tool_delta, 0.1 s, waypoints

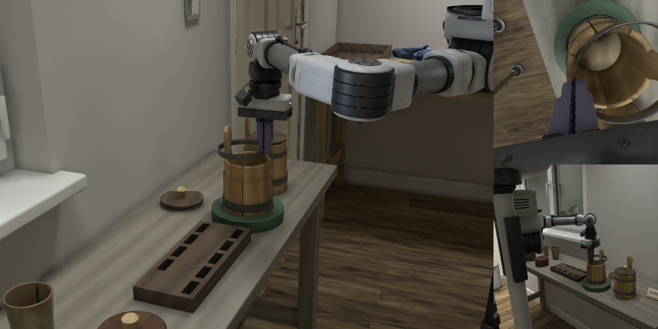R 41 433 1268, 1 100 0, -94 1 35, 3. Base. Camera 613, 0 35 94, 100 0 0

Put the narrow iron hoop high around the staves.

R500500503499500500498 B500500500
